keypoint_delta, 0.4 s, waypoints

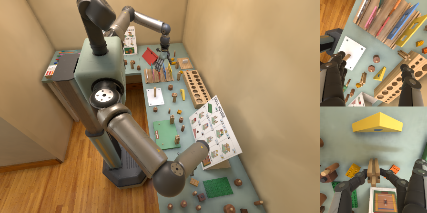R 187 961 294, -1 100 0, -26 0 97, 19, tips 0 -19 144, 23 97 134, 0 17 146, -23 97 134. L 51 803 1107, 0 100 0, 79 0 62, 126, tips 0 76 145, 23 -74 147, 0 -74 147, -23 -74 147. Base. Camera 1035, 2 78 63, 100 -2 0

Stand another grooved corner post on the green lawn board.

R483458521500500517501500484t500524489i500493505m500465482r500493505 L500500500500500500500500500t500500500i500500500m500500500r500500500 B500500500
